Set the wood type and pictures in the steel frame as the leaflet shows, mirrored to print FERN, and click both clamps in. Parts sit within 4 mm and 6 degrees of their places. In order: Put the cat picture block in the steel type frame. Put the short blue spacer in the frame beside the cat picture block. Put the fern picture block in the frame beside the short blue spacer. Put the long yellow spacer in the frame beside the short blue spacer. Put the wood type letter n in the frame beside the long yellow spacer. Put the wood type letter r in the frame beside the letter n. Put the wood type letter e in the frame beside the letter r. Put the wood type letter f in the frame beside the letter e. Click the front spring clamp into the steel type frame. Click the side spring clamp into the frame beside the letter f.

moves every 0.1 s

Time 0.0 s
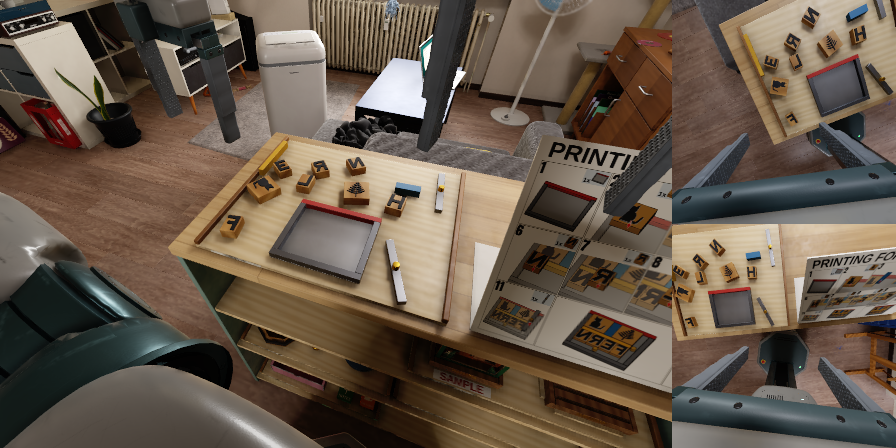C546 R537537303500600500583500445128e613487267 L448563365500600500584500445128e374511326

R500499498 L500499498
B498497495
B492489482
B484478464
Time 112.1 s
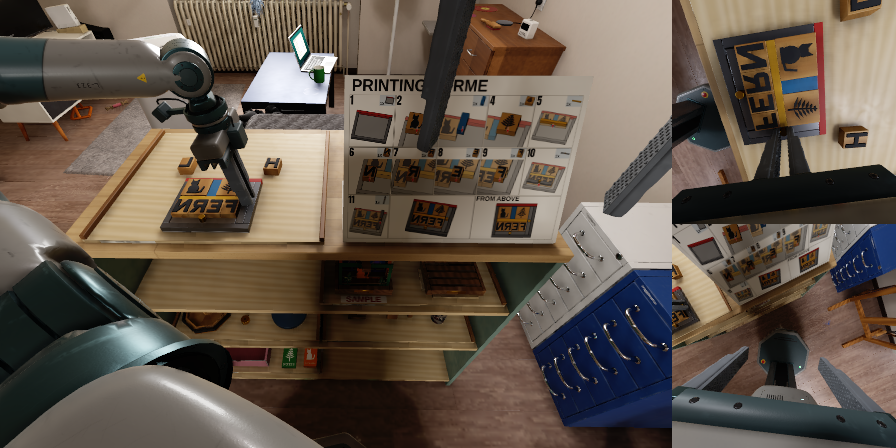C546 R537537303500600500583500445128e612487268 L455611374514599500500500600012e371534333

L500507498
L500510498
L500512498
L500513499
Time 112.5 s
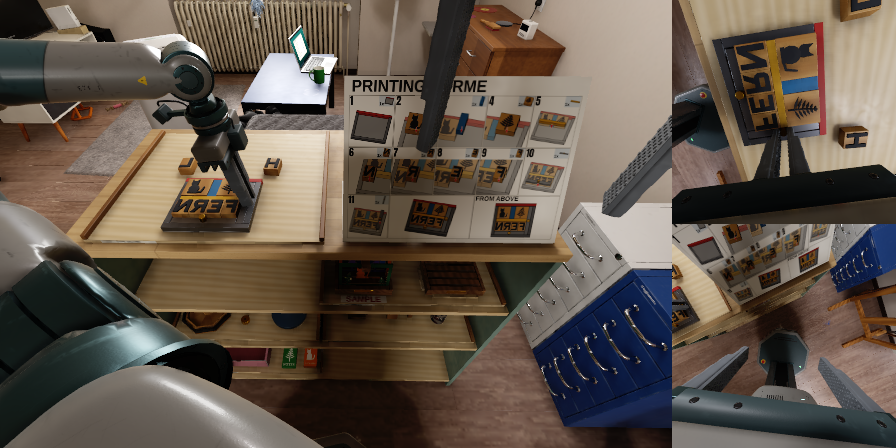C546 R537537303500600500583500445128e612487268 L455612374514599501500499600012e371535334

hold
hold
L500511499
L500506498
L500502498
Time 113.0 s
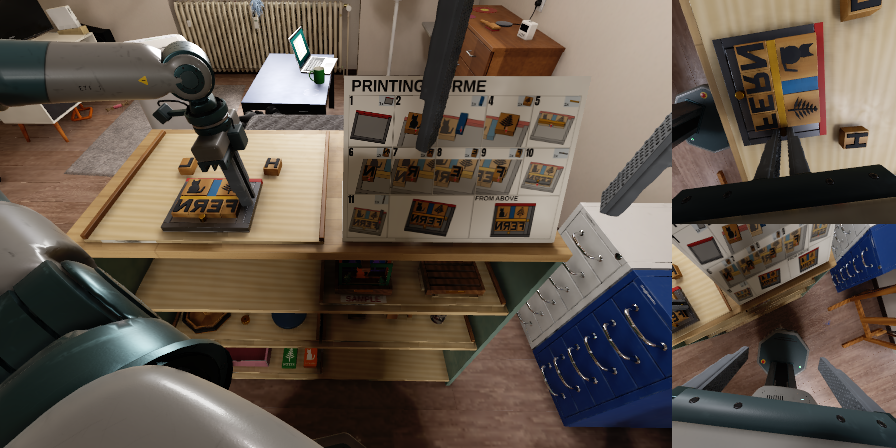C546 R537538304500600500583500445128e612487269 L455612375514599501500499600012e371535334

L500499498
L500497498
hold
L500496499500500500500
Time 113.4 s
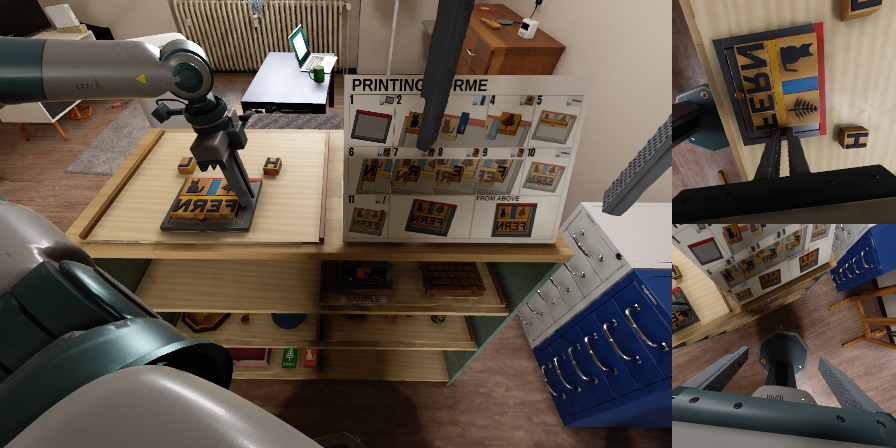C546 R537537303500600500583500445128e612487267 L455611374514599500500500600012e371534333

hold
hold
hold
L500496499500500500510
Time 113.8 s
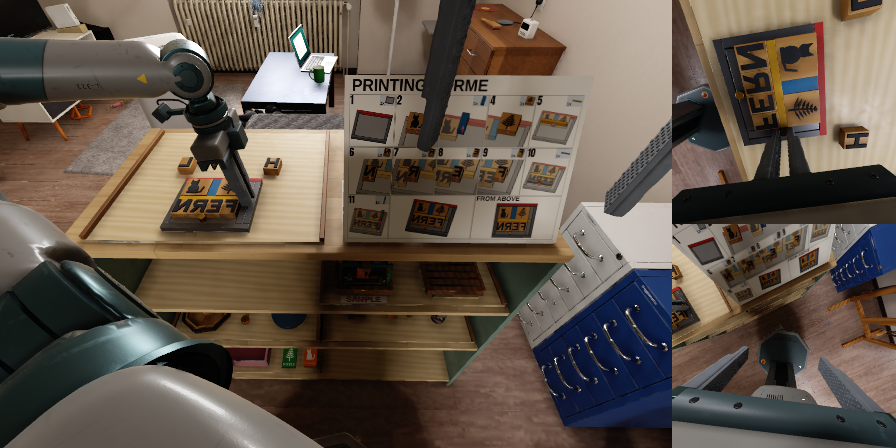C546 R537537303500600500583500445128e613487267 L455611374514599500500500600012e371534333

L500496499500500500509
hold
hold
hold
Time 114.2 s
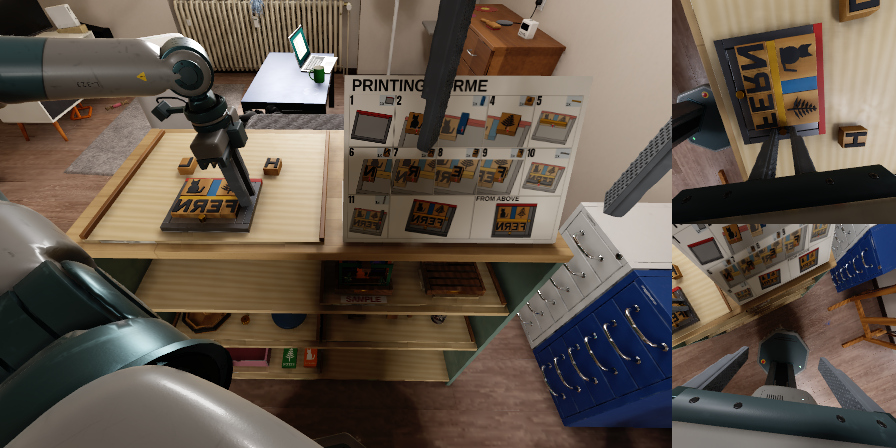C546 R537537303500600500583500445128e612487267 L455611374514599500500500600021e371534333

L500495498
L500488498
L500470498
L498452499
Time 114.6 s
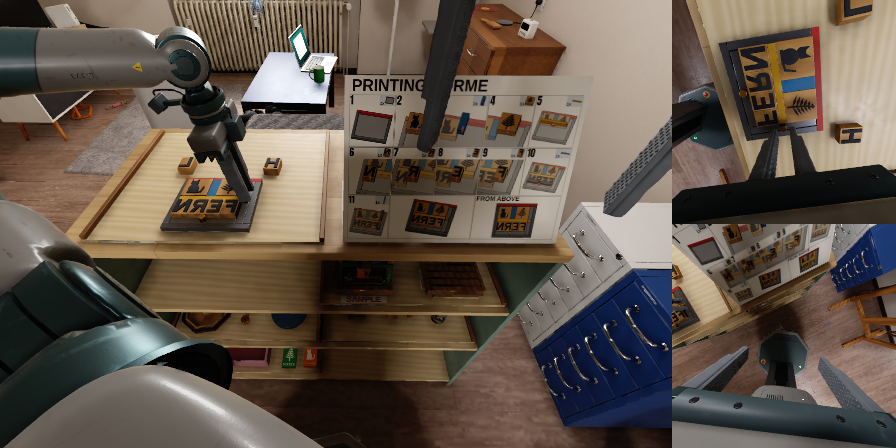C546 R537537303500600500583500445128e613487267 L455605374514599500500500600021e372532333

L493436503501500502500
L486430507501500503540
L475440513500500506540
L466455519500500508540
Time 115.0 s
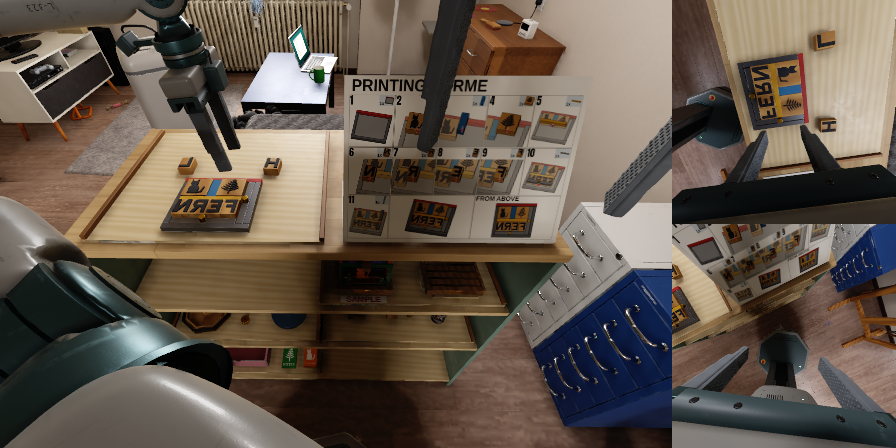C546 R537537303500600500583500445128e612487268 L449584377510600501500499600069e372521329

L462475522500500509540
L464488522500500508540
L473496516500500506529
L483498509500500504500
